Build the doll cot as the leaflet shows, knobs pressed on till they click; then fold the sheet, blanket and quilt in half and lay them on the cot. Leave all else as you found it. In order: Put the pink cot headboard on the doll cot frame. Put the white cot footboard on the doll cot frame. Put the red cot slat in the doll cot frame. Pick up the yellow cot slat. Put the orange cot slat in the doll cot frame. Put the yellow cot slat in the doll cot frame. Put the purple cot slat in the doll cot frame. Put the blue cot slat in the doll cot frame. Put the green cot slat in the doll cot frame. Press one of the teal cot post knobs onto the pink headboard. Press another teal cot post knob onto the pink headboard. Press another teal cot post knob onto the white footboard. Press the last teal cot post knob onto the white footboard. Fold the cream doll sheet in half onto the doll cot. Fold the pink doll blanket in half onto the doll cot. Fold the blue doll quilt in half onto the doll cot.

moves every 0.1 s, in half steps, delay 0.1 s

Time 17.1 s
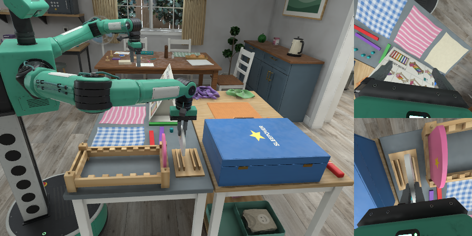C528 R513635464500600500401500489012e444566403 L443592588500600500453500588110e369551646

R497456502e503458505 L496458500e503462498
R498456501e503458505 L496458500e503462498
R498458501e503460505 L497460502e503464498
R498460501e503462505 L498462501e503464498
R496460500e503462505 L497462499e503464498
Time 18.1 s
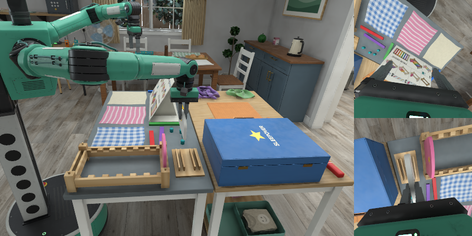C528 R513615464500600500401500489012e444546402 L443572588500600500453500588110e369530646

R496462500e503462505 L496466500e504468500
R496474500e506466506 L496476500e504472500
R497486499e507480508 L497488499
R498494501
hold
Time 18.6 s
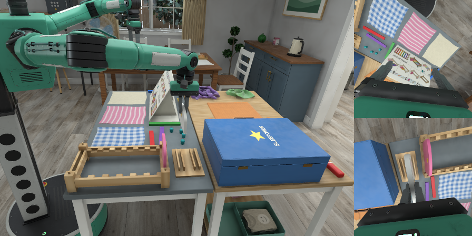C528 R513609464500600500401500489012e444537403 L442566588500600500453500588110e369522647

L497496502
hold
R496496500
B494504500
B483513500
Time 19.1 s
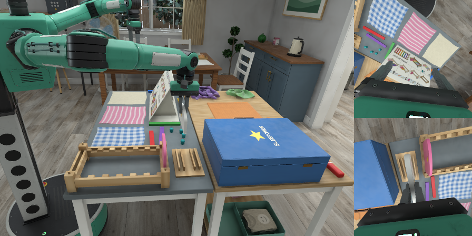C528 R513609464500600500401500489012e444537403 L442566588500600500453500588110e369522647

B471523500
B462529500
B458532500
B460530500
B467525500
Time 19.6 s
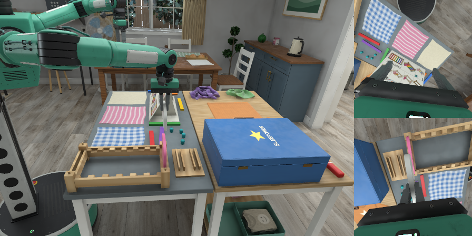C528 R490608468500600500401500488012e425537405 L419565592501600499453501588110e349522650

B480515500
hold
hold
hold
hold
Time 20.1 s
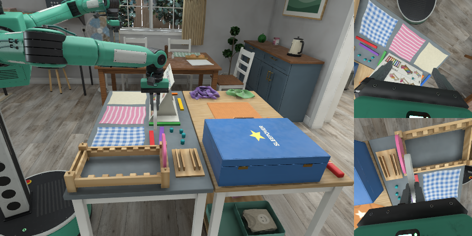C528 R483609469500600500401500489012e414537408 L413566593500600499453500588110e339522651

hold
hold
hold
hold
hold
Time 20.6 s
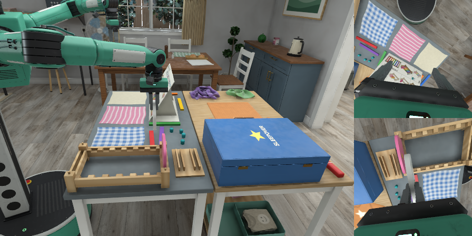C528 R482608469500600500401500489012e414537407 L412566593500600500453500588110e339522652

hold
R482496497
R467496492
R449498484
R437500480
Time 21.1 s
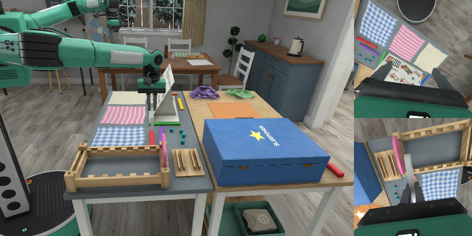C528 R479609468500600500401500489012e412538405 L412566593500600500453500588110e339522652

R419502474
R407504469
R402506468
R399508467
R401512466
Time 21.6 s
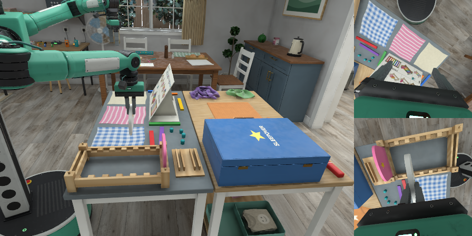C528 R457611460501600500401500489012e398545390 L412566593500600500453500588110e339522652

R402516465
R404520464
R405522466e422550463
R402524465e414556465
R405524466e406556468
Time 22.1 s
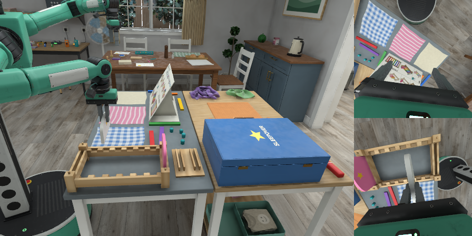C528 R432617451500600500401500489012e377558378 L412566593500600499453500588110e339522652

R405526466501502502500
R409526468
R423534472e412528485
R438542479e427524490
R455546487
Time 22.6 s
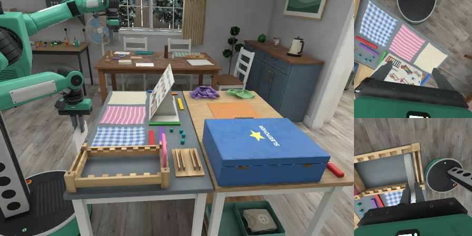C528 R409625442500600500401500489012e351570371 L412566593500600500453500588110e339522651

R470546492
R481538495
R486528497
R493514500e503490498
Re509490499
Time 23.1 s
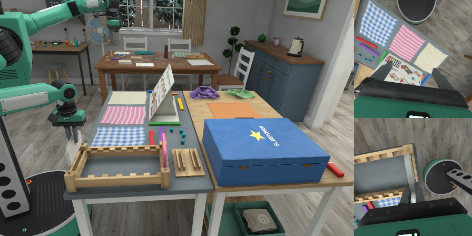C528 R403636440500600500401500489012e343571371 L412566593500600500453500588110e339522651

R498496501
hold
R496498500
R497502499
R497506499e511486498
R500508500e515482498
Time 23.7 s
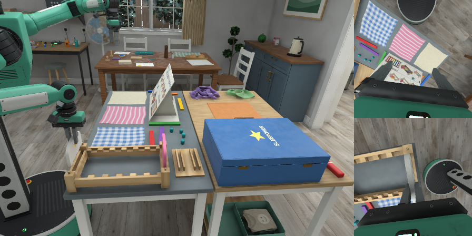C528 R403636440500600500401500489012e343569370 L412566593500600500453500588110e339522651

R500510500e512484497
R497510499e513482499
R497508499e513482499
R498508501e513488499
R498508501e513486499
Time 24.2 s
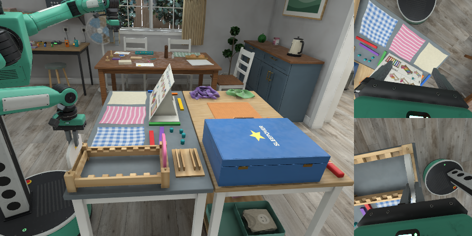C528 R404639440499600500401499489012e346565370 L412566593500600500453500588110e339522651

R497508502e513486499
R498508501e513486499
R497510499e513486499
R497510499e514488501
R497508502e513488499
